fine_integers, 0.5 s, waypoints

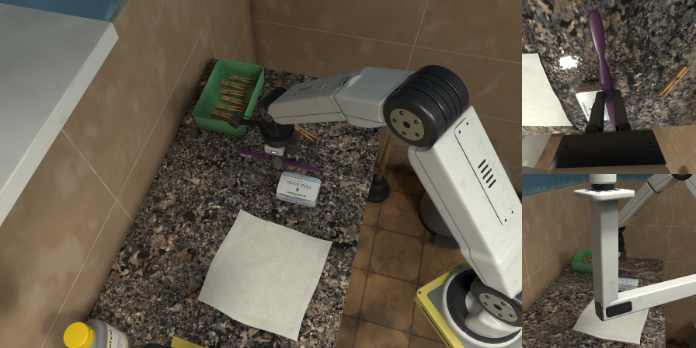R 573 143 979, 0 1 -100, 71 -71 0, 13. Camera 96 375 1834, 47 -18 -86, -47 -88 -7
57293,14311,97883,-28954,-12039,-20,1295

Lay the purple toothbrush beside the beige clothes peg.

57939,6063,93959,-28983,-12049,33,0
